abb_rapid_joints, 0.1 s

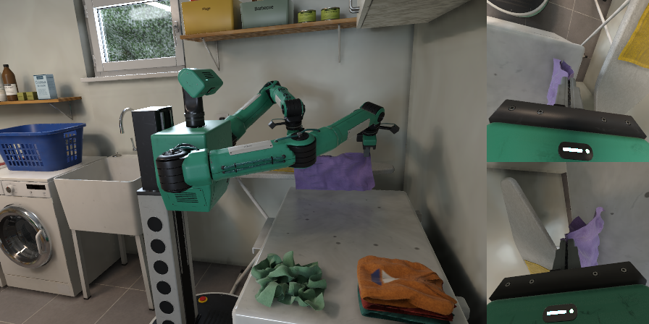R joints 95 -16 -73 35 -81 79 51, 697 253 193, 0 50 -86, -1 -86 -50, 2. L joints 134 51 -115 131 113 -95 72, 400 258 194, -1 24 -97, 0 97 24, 2. Torso joints 554. Base. Camera 528 -1168 551, -24 94 -26, 97 23 -6
T_ROB_R: MoveAbsJ [94.6,-16.0,-73.3,35.1,-81.3,78.6,51.3], vmax, fine, tool0;
T_ROB_R: g_MoveTo 2.0;
T_ROB_L: MoveAbsJ [133.8,51.0,-114.5,131.2,113.0,-95.3,72.4], vmax, fine, tool0;
T_ROB_L: g_MoveTo 1.8;
Set_torso [554.2];
Set_base [0.0,0.0,0.0];

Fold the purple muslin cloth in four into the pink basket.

T_ROB_R: MoveAbsJ [94.5,-16.0,-73.3,35.2,-81.3,78.5,51.3], vmax, fine, tool0;
T_ROB_R: g_MoveTo 1.6;
T_ROB_L: MoveAbsJ [133.8,51.0,-114.5,131.3,113.0,-95.3,72.5], vmax, fine, tool0;
T_ROB_L: g_MoveTo 1.5;
